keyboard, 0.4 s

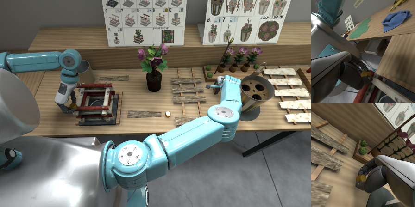R 346 768 546, 0 100 0, 31 0 95, 19, tips 15 30 124, 25 61 124, 7 66 125. L -376 624 360, 0 100 0, 43 0 91, 15, tips 24 -30 123, 25 -61 125, 2 -60 125. Base. Camera 787, 0 86 51, 100 1 0

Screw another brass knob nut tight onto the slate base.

R> x15 L> a1 e20 x15 thumb -4 1 1
